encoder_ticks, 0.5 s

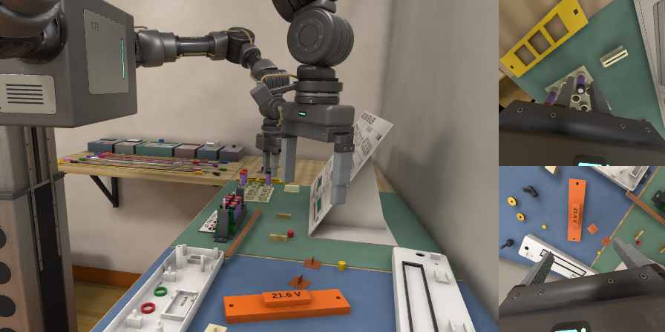R joints 116 33 -129 92 -66 20 116, 571 -321 193, 0 -1 -100, -50 86 -1, 110. L joints 100 32 -127 99 -58 4 12, 525 281 62, 0 0 -100, 60 -80 0, 30. Torso joints 764. Camera 494 -833 337, -3 97 -23, 100 4 3
3364,2421,586,3091,1302,2280,3365,110,3188,2412,607,3174,1387,2091,2184,30,764

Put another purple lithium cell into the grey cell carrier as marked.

3364,2421,586,3092,1302,2279,3365,110,3198,2414,610,3179,1380,2097,2187,10,764
